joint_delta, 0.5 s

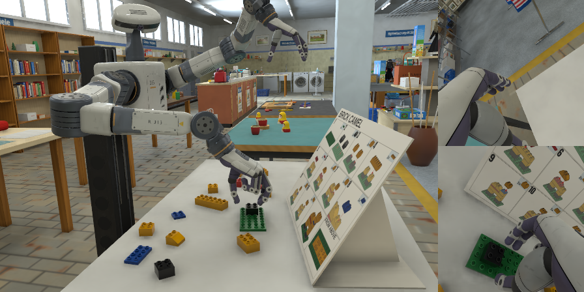R joints 59 77 -68 97 72 -48 18, 564 -439 52, 0 0 -100, 99 10 0, 45, tips 15 16 124, 23 76 125, 6 76 125, -10 41 62, -22 40 56. L joints 112 8 -73 66 70 -97 54, 630 -10 409, 0 0 -100, -100 0 0, 96, tips 15 12 123, 21 -106 124, 4 -106 125, -13 -107 122, -28 -104 102. Torso joints 587. Base. Camera 715 -1287 383, -25 94 -22, 97 25 -4

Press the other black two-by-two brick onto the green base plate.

R467598509495463511642499t501500500i500500500m500500500r500499503l500500502 B500500500
